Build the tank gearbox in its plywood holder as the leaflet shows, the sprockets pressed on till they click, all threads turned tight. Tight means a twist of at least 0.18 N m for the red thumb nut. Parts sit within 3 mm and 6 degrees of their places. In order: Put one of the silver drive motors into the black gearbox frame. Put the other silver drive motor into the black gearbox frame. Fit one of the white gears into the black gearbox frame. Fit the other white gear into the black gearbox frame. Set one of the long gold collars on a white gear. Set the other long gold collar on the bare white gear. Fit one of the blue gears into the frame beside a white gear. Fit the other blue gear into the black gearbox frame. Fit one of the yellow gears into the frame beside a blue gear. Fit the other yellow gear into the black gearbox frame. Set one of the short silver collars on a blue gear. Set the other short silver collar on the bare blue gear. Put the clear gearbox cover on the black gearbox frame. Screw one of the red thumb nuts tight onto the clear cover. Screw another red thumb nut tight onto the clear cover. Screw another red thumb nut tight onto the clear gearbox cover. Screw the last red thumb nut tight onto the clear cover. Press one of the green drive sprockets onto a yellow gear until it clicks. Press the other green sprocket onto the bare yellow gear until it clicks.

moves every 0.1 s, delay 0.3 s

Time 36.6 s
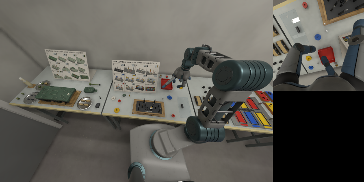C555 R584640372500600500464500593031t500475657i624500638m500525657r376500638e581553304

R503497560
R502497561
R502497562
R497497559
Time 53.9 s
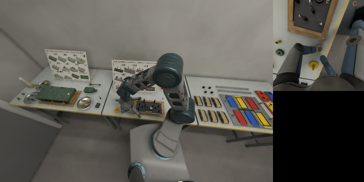C555 R483674327500600500441500419028t500476657i623500639m500523656r378500639e529556310

R500514500
R500516500
R500513500
R501509500
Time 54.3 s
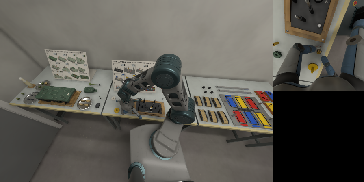C555 R483678327501600500441500419032t500474657i624500638m500525657r376500638e527557311

hold
hold
Rt500503500m500497500
R500500500t500505500m500495500
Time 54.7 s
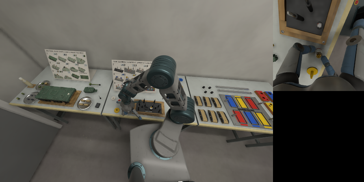C555 R484682326501600500441500419032t500474657i624500638m500525657r376500638e524559312

hold
Rt500505500m500495500
Rt500505500m500495500
Rt500505500m500495500
Rt500502499m500496498r501500500
